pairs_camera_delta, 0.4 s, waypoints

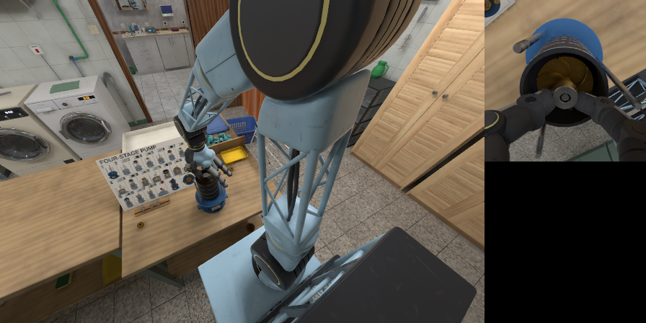R -168 67 737, 1 69 73, 99 11 -12, 16, tips 0 -21 175, 30 106 172, 0 18 177, -30 99 175. Base. Camera 1632, 0 -68 -73

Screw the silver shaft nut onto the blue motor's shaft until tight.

position x=+0 y=-4 z=+3 rotation rx=+0.2 ry=+12.7 rz=+13.8 grip=-15 thumb thumb_x=+0 thumb_y=-1 thumb_z=+0 index index_x=+0 index_y=+1 index_z=+0 middle middle_x=+0 middle_y=+0 middle_z=+0 ring ring_x=+0 ring_y=+0 ring_z=+0
